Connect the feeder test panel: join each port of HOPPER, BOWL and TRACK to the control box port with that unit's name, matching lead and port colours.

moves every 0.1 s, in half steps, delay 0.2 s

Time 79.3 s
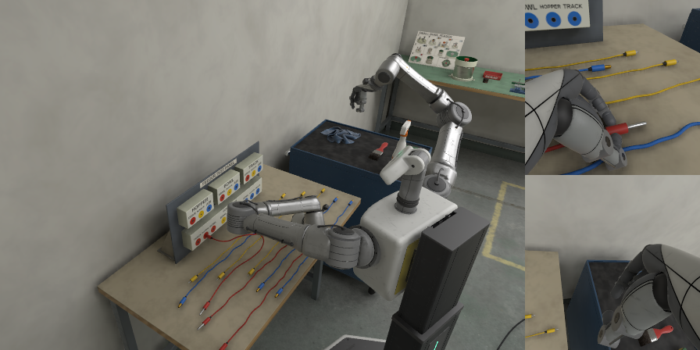C533 R603679657484598494467500594009t517532622i518569624m506547580r490543572e694669616 L551793596536581546579500439003t517465621i519438622m507453572r489456564e480724522

Lt500495499i500503499
L497502500t500491498i501506498
L497498500t501488497i502509496m500499499r500499499
L497486500t501488496
L498472497t501488496i502509496m500499498e497474502
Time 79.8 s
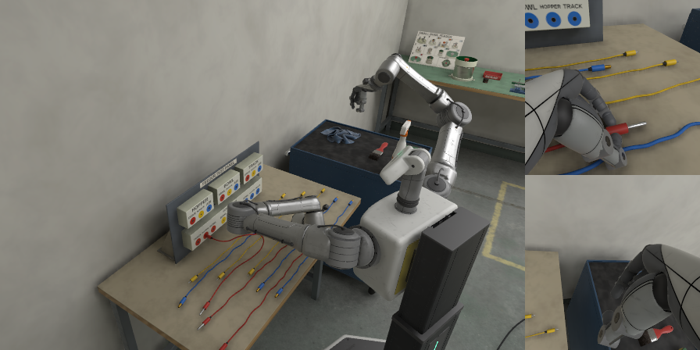C533 R603679657484598494467500594009t517532622i518569624m506547580r490543572e694669616 L551793596536581546579500439003t517465621i519438622m507452570r489455562e480724522

L491456492500494500500t501491497i501508497r500499499
L481444485500486500500t500495499i500504499
L464440477500478500500t500496499
L454442470500470500500t500494498i500506497
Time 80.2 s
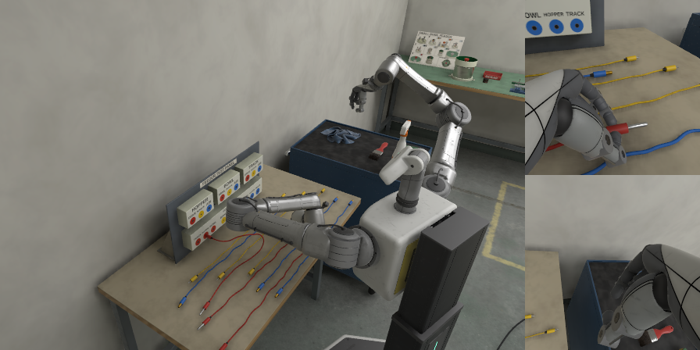C533 R603679657484599494467500594009t517532622i518569624m506547580r490543572e694669616 L550788596535581547580500440002t518462621i520438622m507451568r489454561e480719522

L446444466499464498500t500492498i501507497
L445444465499462498500t501491497i502508496
L445442465499462498500t501490497i502509496
L444442467498462501500t501489496i502511495
